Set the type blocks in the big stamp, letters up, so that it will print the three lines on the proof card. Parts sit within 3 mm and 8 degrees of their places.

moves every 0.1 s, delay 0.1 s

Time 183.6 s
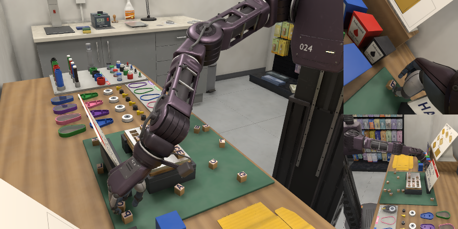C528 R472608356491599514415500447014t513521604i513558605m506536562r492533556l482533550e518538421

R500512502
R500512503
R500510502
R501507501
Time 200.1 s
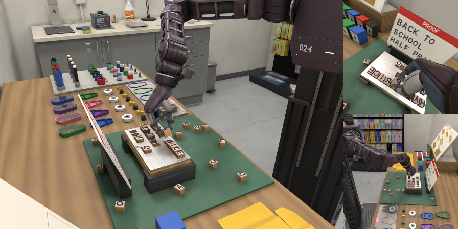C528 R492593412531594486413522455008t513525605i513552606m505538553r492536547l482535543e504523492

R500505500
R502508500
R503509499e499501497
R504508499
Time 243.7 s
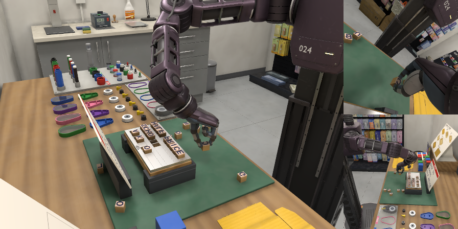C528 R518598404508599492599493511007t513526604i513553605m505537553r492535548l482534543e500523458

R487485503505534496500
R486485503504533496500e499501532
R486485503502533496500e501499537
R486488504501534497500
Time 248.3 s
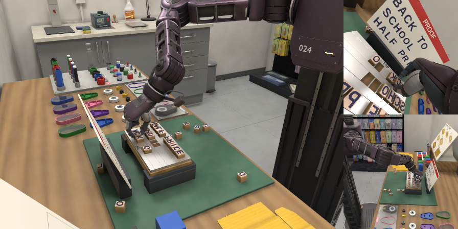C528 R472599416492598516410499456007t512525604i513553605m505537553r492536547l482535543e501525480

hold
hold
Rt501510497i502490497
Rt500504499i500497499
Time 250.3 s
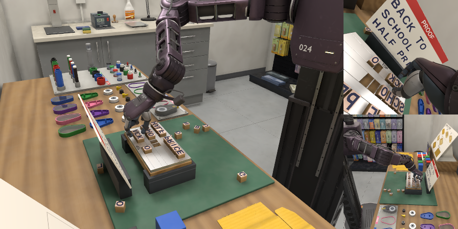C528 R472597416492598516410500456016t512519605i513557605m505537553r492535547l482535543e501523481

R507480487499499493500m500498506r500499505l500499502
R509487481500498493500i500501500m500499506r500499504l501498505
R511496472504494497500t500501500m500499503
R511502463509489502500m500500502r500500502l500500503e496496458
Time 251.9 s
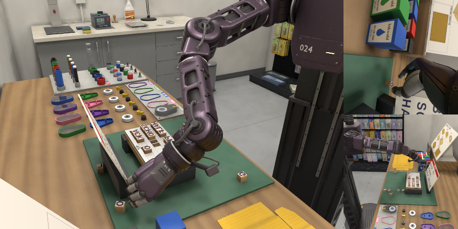C528 R477606361441571537453507412014t513520605i513558605m506536562r492533556l482533550e517538423

R490510503497499507500
R493507503498499504500
R496504502
R499501501e500505502
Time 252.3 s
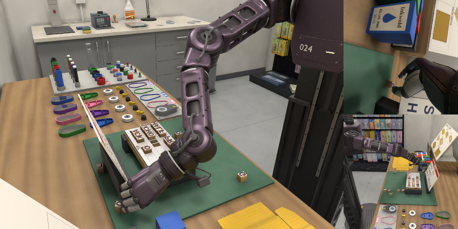C528 R472610361434567534454500411014t513520605i513558605m506536562r492533556l482533550e518542423

Re499504502
hold
hold
hold
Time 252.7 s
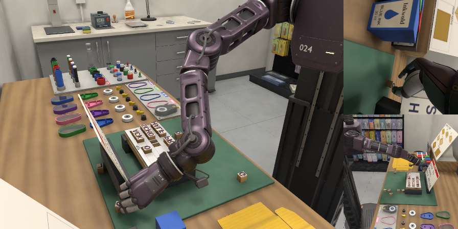C528 R472610361434567534454500411014t513520605i513558605m506536562r492533556l482533550e517543424

hold
R498503501500504500500t500504499i500497499
R494506503500506500500t501508498i501493498m500500499r500501498l500500499
R492508504500505500500t500503500i500498500m499500500r499500500l500500501
R492508505t500505499i500495499m500500499r500500499l500500499
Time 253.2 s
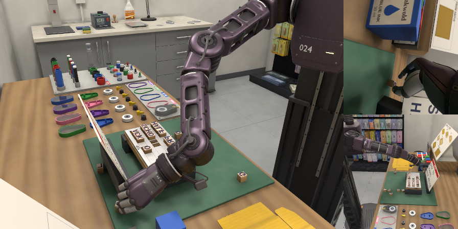C528 R470612362436567537450500414008t513525604i513554604m506536562r492534555l482533549e519545422

R494507505t500509498i501492498m500500497r500500498l501500498
R496504503t500496501i500503501m500500501r500500501l500500501
R499501501r500500501l500500501
R501500500i499507502m500500502
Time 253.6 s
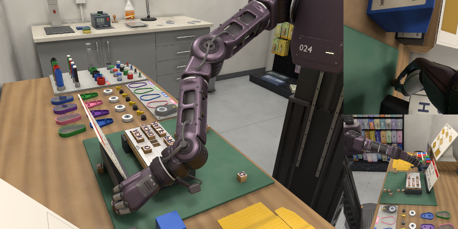C528 R468614364437567538449500414000t513530603i514550603m505536560r492534554l482533548e520546422

hold
hold
Rt500507500i500495500
hold
Ri500495500
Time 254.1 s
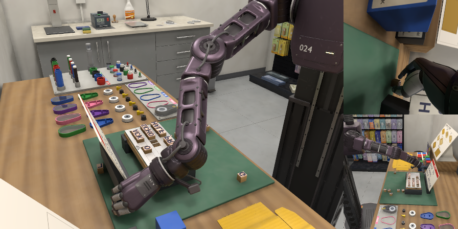C528 R468615364436567538449500414009t513524605i513555605m505536562r492534555l482533550e520547422

Rt499506500i500495500
Rt500505500i501495500
Rt500505500i501495500
Rt500506500i501494500
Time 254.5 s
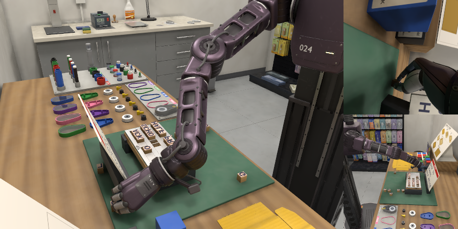C528 R468615364436567538449500414000t513531605i513548606m505536562r492534555l482533550e520547422

Ri501495500
Rt500504499i500496499
Rt500509497i501491497m500500499r500500499l500500499
Rt501510496i501490496m500500498r500500498l500501498
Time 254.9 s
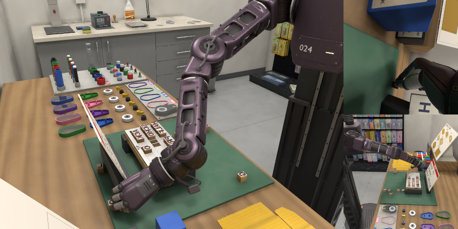C528 R468614364436567538449500414000t513536605i514543605m505536562r492534555l482533550e520547422

Rt502515494i503486494m500500497l501500498
Rr500500497l501501498
Rm500500497l501501498
Rr500500498l500500498
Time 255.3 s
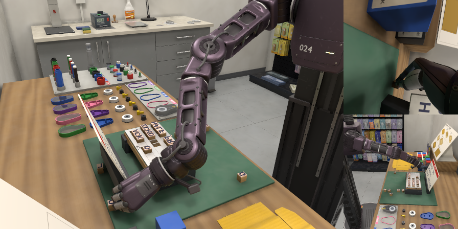C528 R468614364436567538449500414000t511537604i514543605m505536559r492534553l482533547e520547422

Rm500500497r500500498l500500498
R504497498r500500498l500500498
R508492496m500500497r500500498
R513488495500498501500r500500498l500500498
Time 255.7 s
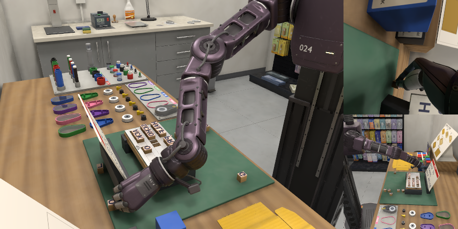C528 R468614363436567538449500414000t510537604i514543605m505536556r492534550l482534545e520546422

R518487495500493501500m500500498r500501498l500501498
R522490497500486500500m500501498
R523493500500480500500t503506498i501494498r500501498e481484519
R523497503500476500500t502504499i501496499m500501500r499501500
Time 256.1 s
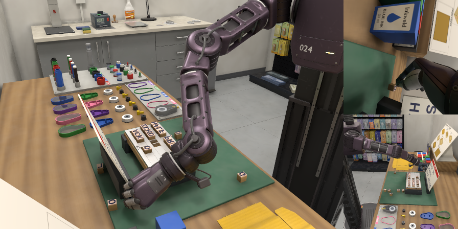C528 R475610361432567529461500408000t510537604i514543605m505537553r492534548l482535543e514541427

R523499503500473500500t502504498m500500502r499501501l500500502
R521501503500474500500t502503498i501496498m500500503r500500502l500499502
R518504503500478499500t502503499i501497499m500499504r500500503l500499503
R513507502501485499500t502504498i501496498
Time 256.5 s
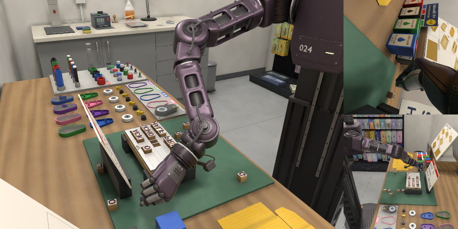C528 R483610362425567504495500400000t511535604i514543605m505537555r492535549l482534545e508538436

R508511501501492500500i501498499
R504511500t501503499i500501500m500500502r500500502l501500501
R502508500500499500500i500501500m500500502r500499502l501499502
R500504500m500500502r500499502
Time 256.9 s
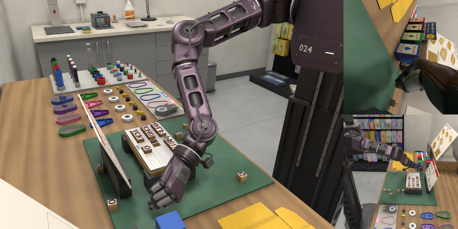C528 R486614362426567496505501400000t511534604i515542605m505536558r492535552l482534546e509540438

hold
Rm500500501r500500501l500500501
Rm500500501
hold
hold
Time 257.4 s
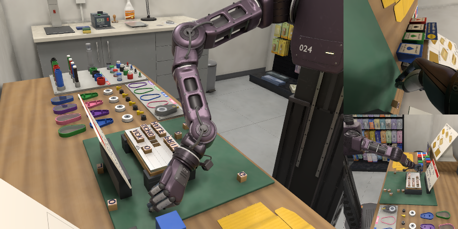C528 R485614362426567496506500400000t511533604i515542605m505536560r492534554l482533548e509541438

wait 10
Rt501503498
hold
Rt501504499
Rt501505498i501499499m500500499r500500499l500500499
R502495500t501503499i501502500
R504488500t501494500i500509501m500500501r500500501l500500501e497489500
R512484501500501497500t501487500i499517502m500500502e495484502
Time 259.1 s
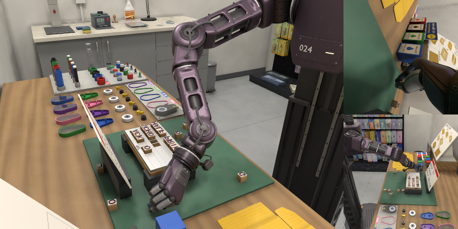C528 R486613362426567496506500400000t511533604i516542605m505536560r492534553l482533548e508539438

R522483502500501494500t501486500i498519501m500500503e495484502
R536484504500502490500t500490500r500500502l500500501e496486501
R548483505501502488500t500496500i498505498e497486500
R555484506501503485500e498489499
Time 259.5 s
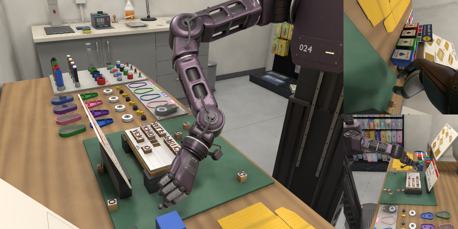C528 R496607363433574497504500400015t512520604i514559607m505536562r492534555l482533550e507533438

R557485506501503484500t500501500e499491498
R555486506500503485500e501494495
R551487505500503486500
R541490504500502489500i499499500
